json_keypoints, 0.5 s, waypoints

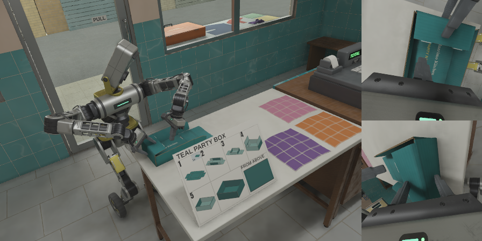R 451 -56 908, 10 63 -77, -10 -77 -64, 64. L 512 49 943, -4 -34 -94, -99 14 -1, 0. Base. Camera 1429 -540 1732, -69 49 -54, 63 77 -10
{"right": {"points": [439.3, -131.7, 1000.6, 455.2, -24.2, 934.7, 446.7, -88.3, 881.4]}, "left": {"points": [517.4, 89.6, 1056.1, 502.4, 50.4, 943.3, 522.2, 47.6, 943.4]}, "base": [0.0, 0.0, 0.000]}

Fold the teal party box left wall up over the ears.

{"right": {"points": [439.9, -130.8, 996.0, 455.3, -25.0, 927.5, 446.5, -89.4, 876.2]}, "left": {"points": [412.4, 104.2, 1054.8, 396.8, 64.8, 942.1, 416.6, 61.9, 942.1]}}
